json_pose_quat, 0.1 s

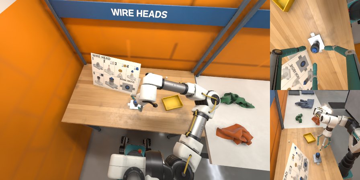R 423 -1 162, 25 14 -96, -58 82 -3, 70, tips 0 -41 199, 36 21 200, -36 21 200. Base. Head 5 62. Camera 126 0 904, 46 4 -88, 9 -100 0
{"arm": {"position": [0.423, -0.001, 0.162], "rotation": [0.141, -0.301, 0.943, 0.027], "gripper": 0.070, "thumb": [0.000, -0.041, 0.199], "index": [0.036, 0.021, 0.200], "middle": [-0.036, 0.021, 0.200]}, "base": [0.000, 0.000, 0.000], "head": [0.085, 1.083]}

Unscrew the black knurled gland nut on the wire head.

{"arm": {"position": [0.424, 0.000, 0.160], "rotation": [0.136, -0.302, 0.943, 0.026], "middle": [-0.036, 0.020, 0.200]}}
